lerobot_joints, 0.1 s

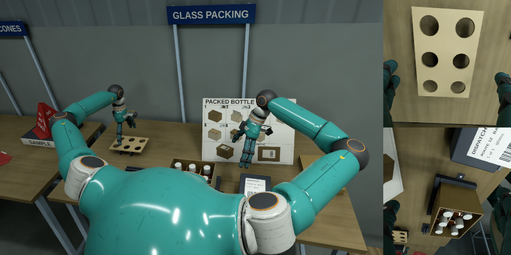R joints 83 58 -58 100 110 -87 -145, 428 -109 1035, -15 33 -93, -90 -43 -1, 126, tips 0 -75 145, 12 74 147, -12 74 147. L joints 73 75 -64 69 -87 87 -164, 515 477 950, 0 0 -100, -99 -11 0, 126, tips 0 75 146, 12 -74 146, -12 -74 146. Torso joints 485. Base. Camera -331 -223 1681, 76 31 -57, 33 -94 -6
{"right_j1.pos": 83.1, "right_j2.pos": 57.9, "right_j3.pos": -57.6, "right_j4.pos": 100.1, "right_j5.pos": 109.5, "right_j6.pos": -87.0, "right_j7.pos": -144.8, "right_grip.pos": 100, "right_thumb_x.pos": 0.0, "right_thumb_y.pos": -74.8, "right_thumb_z.pos": 145.2, "right_index_x.pos": 11.5, "right_index_y.pos": 73.9, "right_index_z.pos": 146.9, "right_middle_x.pos": -11.5, "right_middle_y.pos": 74.3, "right_middle_z.pos": 146.7, "left_j1.pos": 72.8, "left_j2.pos": 74.8, "left_j3.pos": -64.0, "left_j4.pos": 68.7, "left_j5.pos": -87.1, "left_j6.pos": 87.1, "left_j7.pos": -163.7, "left_grip.pos": 100, "left_thumb_x.pos": 0.0, "left_thumb_y.pos": 75.3, "left_thumb_z.pos": 145.7, "left_index_x.pos": 11.5, "left_index_y.pos": -73.9, "left_index_z.pos": 146.2, "left_middle_x.pos": -11.5, "left_middle_y.pos": -73.9, "left_middle_z.pos": 146.4, "t1.pos": 484.6, "forward.pos": 0.0, "left.pos": 0.0, "turn_left.pos": 0.0}

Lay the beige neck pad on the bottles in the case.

{"right_j1.pos": 83.1, "right_j2.pos": 57.9, "right_j3.pos": -57.6, "right_j4.pos": 100.1, "right_j5.pos": 109.5, "right_j6.pos": -87.0, "right_j7.pos": -144.8, "right_grip.pos": 100, "right_thumb_x.pos": 0.0, "right_thumb_y.pos": -74.9, "right_thumb_z.pos": 145.2, "right_index_x.pos": 11.5, "right_index_y.pos": 73.8, "right_index_z.pos": 146.9, "right_middle_x.pos": -11.5, "right_middle_y.pos": 73.5, "right_middle_z.pos": 146.2, "left_j1.pos": 72.3, "left_j2.pos": 74.4, "left_j3.pos": -64.1, "left_j4.pos": 68.5, "left_j5.pos": -87.4, "left_j6.pos": 86.4, "left_j7.pos": -163.7, "left_grip.pos": 100, "left_thumb_x.pos": 0.0, "left_thumb_y.pos": 74.3, "left_thumb_z.pos": 146.2, "left_index_x.pos": 11.5, "left_index_y.pos": -72.3, "left_index_z.pos": 146.7, "left_middle_x.pos": -11.5, "left_middle_y.pos": -72.8, "left_middle_z.pos": 146.9, "t1.pos": 484.6, "forward.pos": -0.1, "left.pos": -0.2, "turn_left.pos": 0.0}
